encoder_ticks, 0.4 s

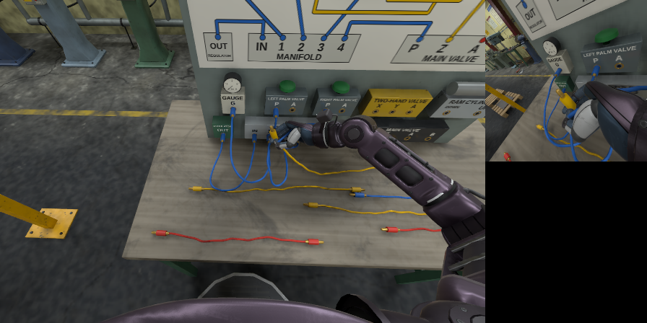R joints 39 51 -48 107 90 -46 49, 475 -65 1009, -30 82 -48, 95 19 -26, 0, tips 12 39 82, 16 43 92, 6 39 52, -8 36 47, -18 35 43. Torso joints 737. Base. Head 2 56. Camera 129 -5 1445, 55 2 -83, 3 -100 -1
2494,2624,1504,3260,3071,1526,2610,0,12,39,82,16,43,92,6,39,52,-8,36,47,-18,35,43,737,0,0,2048,2066,2685

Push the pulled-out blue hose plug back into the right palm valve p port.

2505,2627,1494,3274,3031,1522,2633,0,18,53,78,22,20,70,6,38,53,-8,36,47,-18,34,43,737,-1,1,2049,2066,2685
